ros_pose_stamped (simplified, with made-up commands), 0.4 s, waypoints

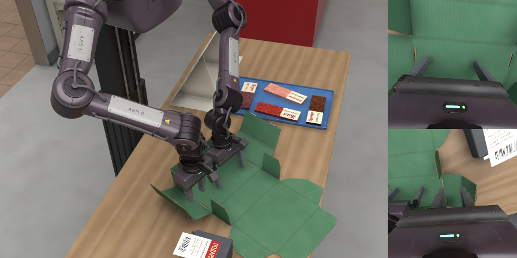R 401 -304 124, 0 5 -100, -22 -98 -5, 40. L 407 -100 17, 25 -6 -97, -23 -97 0, 110. Base. Camera 909 -1051 1168, -42 62 -66, 85 52 -5
right_pose: {position: {x: 0.4006, y: -0.3041, z: 0.1239}, orientation: {x: -0.994, y: 0.109, z: 0.003, w: 0.025}}
right_gripper: {position: 0.0398}
left_pose: {position: {x: 0.4068, y: -0.1002, z: 0.0169}, orientation: {x: 0.985, y: -0.113, z: 0.129, w: 0.015}}
left_gripper: {position: 0.1096}
base: {forward: 0.0000, left: 0.0000, turn_left: 0.000}

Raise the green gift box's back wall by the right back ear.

right_pose: {position: {x: 0.4575, y: -0.2793, z: 0.1015}, orientation: {x: -0.988, y: 0.105, z: 0.113, w: 0.015}}
left_pose: {position: {x: 0.4079, y: -0.0963, z: 0.0103}, orientation: {x: 0.985, y: -0.110, z: 0.130, w: 0.013}}
left_gripper: {position: 0.1100}
base: {forward: 0.0000, left: -0.0001, turn_left: 0.000}
